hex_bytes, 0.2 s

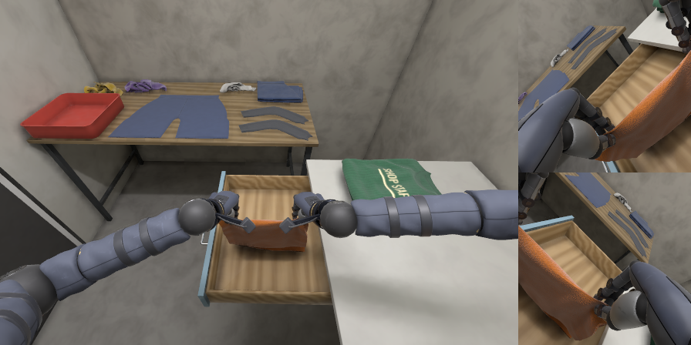R 118 566 373, -3 99 11, -22 -12 97, 0, tips 15 40 124, 24 54 127, 4 53 125, -13 47 122, -27 49 109. L -78 566 376, 3 99 11, -26 12 -96, 1, tips 15 -36 125, 22 -51 126, 3 -53 126, -13 -47 122, -28 -49 109. Base. Head 0 45. Camera 1495, 0 71 71, 100 0 0

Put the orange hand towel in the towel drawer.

82A72F88D8207E97FFFFF80080080080080080080080080080080080080080080082D8C088F7EC803809FFF800800800800800800800800800800800800800800800800800800800800
